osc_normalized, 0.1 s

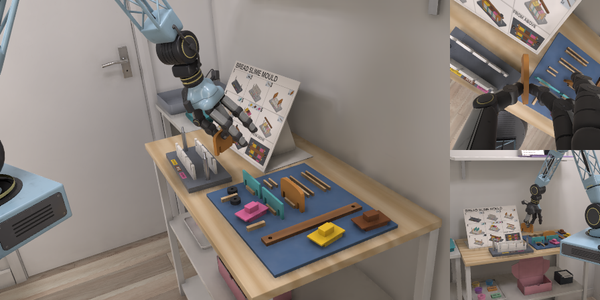R 653 -151 176, 32 -10 -94, 0 -99 11, 3, tips 0 -13 175, 30 98 176, 0 13 177, -30 99 175. Camera -215 -858 633, 71 57 -42, 58 -81 -11

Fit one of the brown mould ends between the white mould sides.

[-0.008, 0.045, 0.012, -0.002, 0.003, -0.075, 1.00, 0.000, 0.000, 0.000, 0.000, 0.000, 0.000, 0.000, 0.000, 0.000, 0.000, 0.000, 0.000]
